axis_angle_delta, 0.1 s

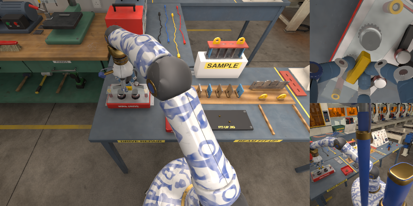R 481 380 978, -3 -1 -100, 98 17 -3, 11, tips 0 -18 145, 7 9 143, -7 9 143. Base. Camera 13 163 1522, 58 10 -81, 17 -99 0

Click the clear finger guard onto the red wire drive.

position: 0.0 0.0 0.1; gripper: 1.4; thumb: 0.0 -0.1 0.0; index: 0.1 0.1 0.0; middle: -0.1 0.1 0.0
